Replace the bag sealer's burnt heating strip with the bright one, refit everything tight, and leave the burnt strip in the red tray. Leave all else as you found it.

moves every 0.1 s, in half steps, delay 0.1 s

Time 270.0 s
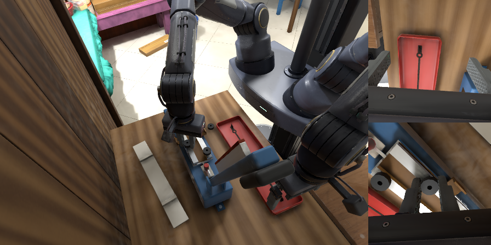C550 R488644347501600500405501530023e496561423 L552636301500600500406500465110e604530337

R501498504501610502500
R503498503501612502500
R503498503502610499500e520488490
R503498503502610499500
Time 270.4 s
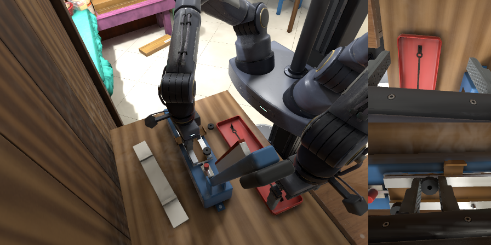C550 R488644348500600499469501595023e501557421 L552636301500600500406500465110e604530337

R503498503500612500500
R503498503501612502500
R503500503500612500500e522492486
R503500503500612500500
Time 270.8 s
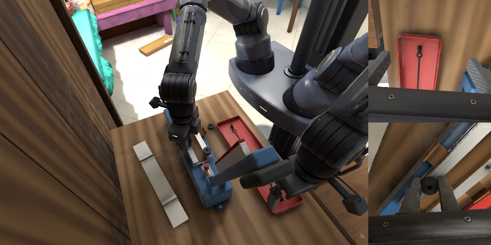C550 R488644348500600499548501587023e506554418 L552636301500600500406500465110e604530337

R503500503500604500510
R501498502500570500500
R501498502500522500500
R501498502500464500500
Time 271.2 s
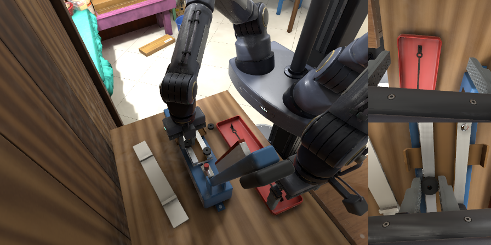C550 R488644348499600500594501535023e511552416 L552636301500600500406500465110e604531337

R500500503500416500500
R500500503500396500500e468516512
R501498504500390500500
R500498503500390500500
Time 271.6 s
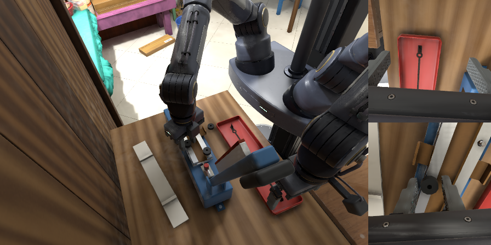C550 R488644348499600500574501568033e507554418 L552636301500600500406500465110e604531337

R501498502500390500500
R501498502500390500500
R500498503500394500500
R500498503500394500500e474520510
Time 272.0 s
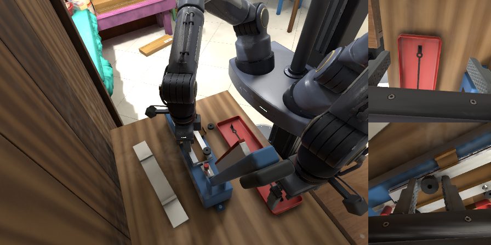C550 R488644348500600500500500600033e502557420 L552636301500600500406500465110e604531337

R500498503500392500500
R501498504500392500500
R503498503500392500500
R503498503500392500500
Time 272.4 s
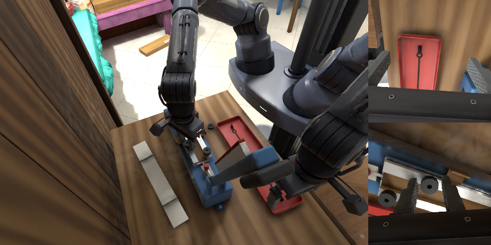C550 R488643348500600500427500569033e497560422 L552636301500600500406500465110e604530337

R501498502500394500500e480524504
R500500503500392500500
R500500503500392500500
R501498502500392500500
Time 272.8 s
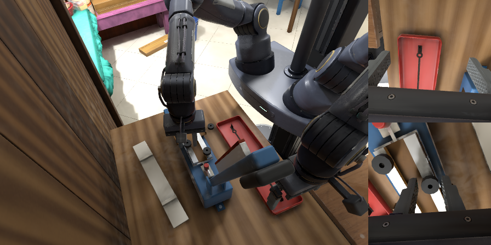C550 R488644348500600500401500484033e493564424 L552636301500600500406500465110e604531337

R501498502500390500500
R500498503500392500500e483524505
R501498504500392500500
R500498503500394500500
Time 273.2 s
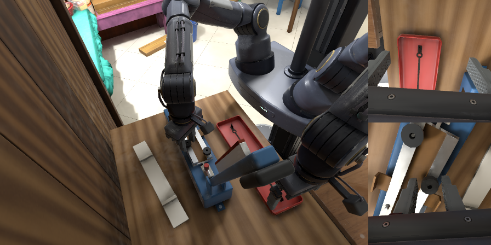C550 R488643348500600500436500423033e490568424 L552636301500600500406500465110e604531337

R503500503500390500500
R501498502500392500500
R500498503500392500500e487522503
R500498503499390498500
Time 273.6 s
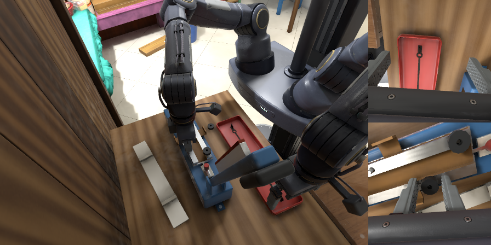C550 R488643348500600501522501402033e488572425 L552636301500600500406500465110e604531337

R501500502499400498479
R501498502500434500500
R503498503500470500500
hold
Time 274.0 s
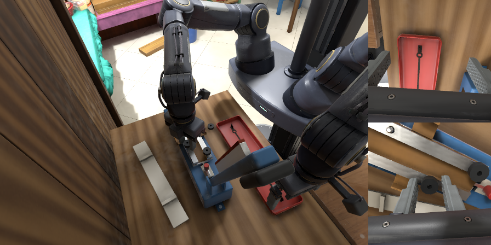C550 R488643348500600501579500439033e486575425 L552636301500600500406500465110e604530337

hold
hold
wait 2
R500498503500544500500
R500500503500590500500e504494499
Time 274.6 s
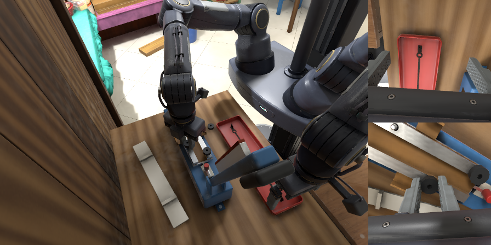C550 R488643348500600501581501442024e486575425 L552636301500600500406500465110e604530337

R500500503498606501500
R500500503498608501500
R501500504500608500500
R501500504500608500500e507488496
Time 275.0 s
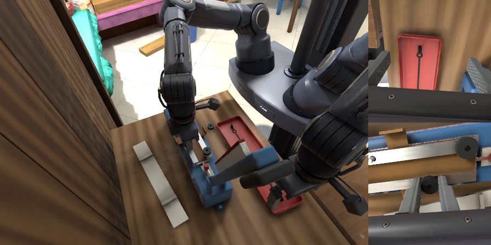C550 R488643348500600500521500402024e488572425 L552636301500600500406500465110e604530337

R501500504500608500500
R501500504500610500500
R501500504500610500500
R501500504501608502500e512488495
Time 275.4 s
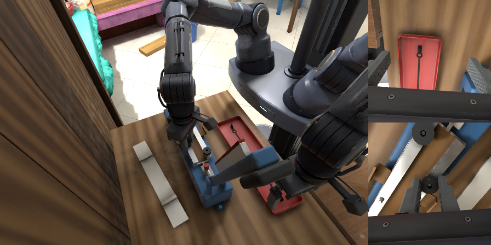C550 R488643348501600500443500418024e490568424 L552636301500600500406500465110e604530337

R501500504501608502500
R503500503500610500500
R503500503500608500500
R501500504500608500500
